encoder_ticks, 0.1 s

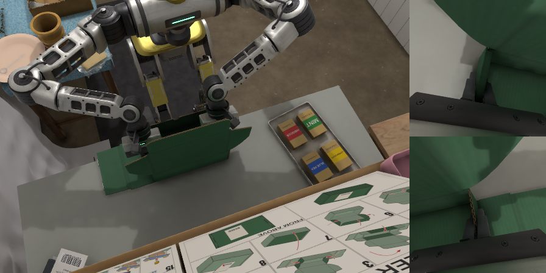R joints 97 64 -102 126 -123 71 72, 465 -248 829, 55 -4 -83, -6 -100 0, 2. L joints 115 9 -119 102 -99 61 94, 470 -8 826, 45 -2 -89, -4 -100 1, 10. Torso joints 267. Base. Camera 859 -235 1821, -39 17 -90, 37 93 1
3151,2780,890,3480,654,2858,2866,2,3356,2149,699,3213,927,2742,3119,10,267,0,0,2048

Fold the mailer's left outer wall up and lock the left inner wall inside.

3148,2780,888,3480,650,2856,2868,22,3354,2144,694,3216,912,2739,3133,0,268,0,0,2048
